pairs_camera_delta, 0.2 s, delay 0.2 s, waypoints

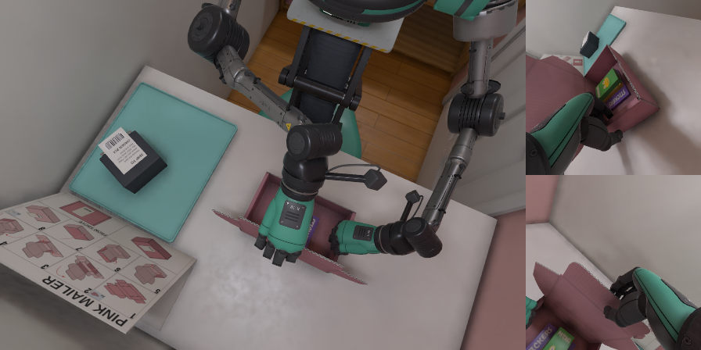R 47 124 608, -5 39 92, -29 88 -39, 18, tips 15 30 124, 21 62 125, 4 63 125, -13 62 122, -28 65 109. L 199 170 823, -8 50 86, 93 35 -12, 6, tips 15 -32 124, 15 -63 126, 6 -43 74, -10 -40 66, -22 -39 60. Base. Camera 1696, -1 -29 -96

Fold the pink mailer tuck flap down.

R: position x=-1 y=+2 z=+4 rotation rx=-0.1 ry=+0.0 rz=+0.0 grip=-13 thumb thumb_x=+0 thumb_y=+7 thumb_z=+0 index index_x=+0 index_y=-8 index_z=+0 middle middle_x=+0 middle_y=-8 middle_z=+0 ring ring_x=+0 ring_y=-9 ring_z=-1 little little_x=+1 little_y=-8 little_z=+0 | L: position x=+0 y=+0 z=+0 rotation rx=-0.1 ry=-0.1 rz=+0.4 grip=-6 thumb thumb_x=+0 thumb_y=-7 thumb_z=+0 index index_x=+0 index_y=+1 index_z=+0 middle middle_x=+1 middle_y=+0 middle_z=+0 ring ring_x=+0 ring_y=+0 ring_z=+0 little little_x=+1 little_y=+0 little_z=+0 | base forward=+0 left=+0 turn_left=+0.0
